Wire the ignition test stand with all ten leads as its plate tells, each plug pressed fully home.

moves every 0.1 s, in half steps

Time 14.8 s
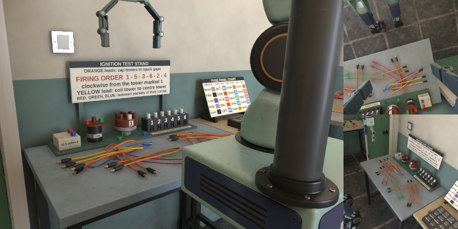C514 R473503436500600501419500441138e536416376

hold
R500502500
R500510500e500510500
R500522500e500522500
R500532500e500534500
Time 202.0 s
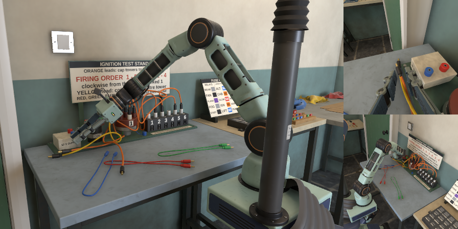C514 R413584490428562469451486586024e525492473

hold
hold
hold
R496500496503500488493
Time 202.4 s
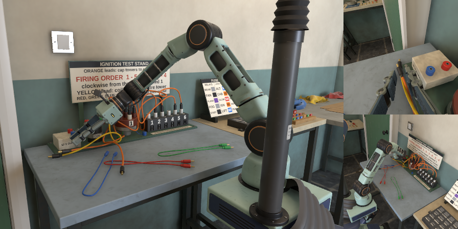C514 R412585490427561467451488587024e525492474

R492498493506502476500
R487494489511504465500
R485496491513506457500
R483496491514508455500
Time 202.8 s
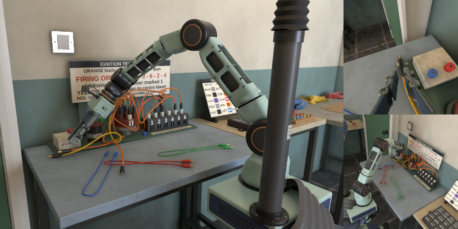C514 R410584488443578473451494587017e518493465

R485500493511508459500
R488498495510506469500
R492500495508504479500
R498500498503504490500
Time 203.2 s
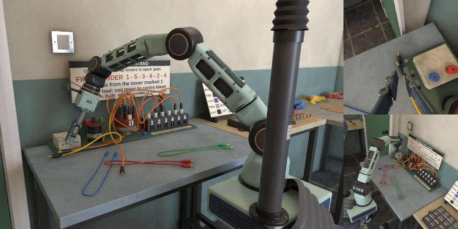C514 R407583486463591482454499589017e508499458

hold
R500500500500500500500
hold
hold
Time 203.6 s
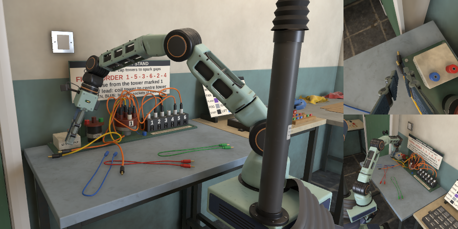C514 R407584486464592482455500589017e508499458

R481506492
R461514483
R446522474
R442524471500500502500
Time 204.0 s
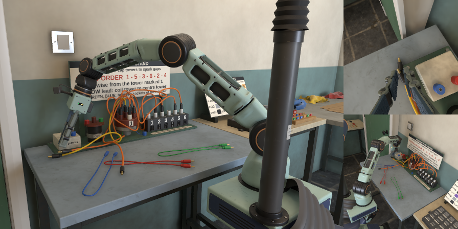C514 R400586483464592482455500589017e502504458

R448528476
R463534485
R481534492
R494528496
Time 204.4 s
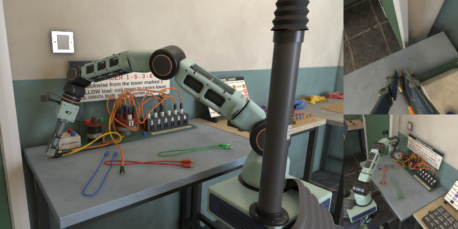C514 R392593480464591482455500589016e496513457

R500516500
hold
hold
R500500502500500500483
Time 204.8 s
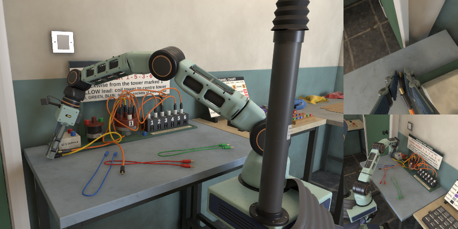C514 R392595479463591482455500589017e496513458

hold
hold
hold
hold
